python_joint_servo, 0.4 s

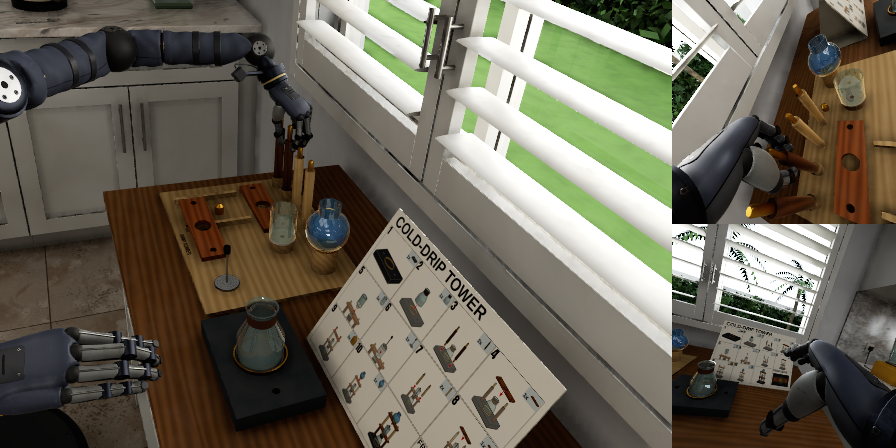R joints 67 66 -61 112 -93 25 -160, 578 -166 1040, 30 61 -73, 77 30 57, 96, tips 15 -12 123, 21 106 124, 4 106 125, -13 107 122, -28 104 102. L joints 30 89 -27 62 112 -63 -43, 460 682 922, 0 0 -100, -98 18 0, 22, tips 16 -25 124, 24 -62 126, 7 -64 125, -10 -40 66, -21 -39 60. Torso joints 614. Base. Camera 916 -548 1562, -21 81 -55, 94 31 10
right.servo_j([1.163, 1.155, -1.060, 1.951, -1.625, 0.430, -2.791])
right.gripper.move(0.096)
right.move_thumb(0.015, -0.012, 0.123)
right.move_index(0.021, 0.106, 0.124)
right.move_middle(0.004, 0.106, 0.125)
right.move_ring(-0.013, 0.107, 0.122)
right.move_little(-0.028, 0.104, 0.102)
left.servo_j([0.520, 1.549, -0.477, 1.084, 1.957, -1.100, -0.755])
left.gripper.move(0.022)
left.move_thumb(0.016, -0.025, 0.124)
left.move_index(0.024, -0.062, 0.126)
left.move_middle(0.007, -0.064, 0.125)
left.move_ring(-0.010, -0.040, 0.066)
left.move_little(-0.021, -0.039, 0.060)
torso.move(0.614)
base.move(0.000, 0.000, 0.000)

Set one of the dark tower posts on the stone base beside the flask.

left.gripper.move(0.002)
left.move_thumb(0.015, -0.026, 0.124)
left.move_index(0.023, -0.058, 0.126)
left.move_middle(0.007, -0.056, 0.125)
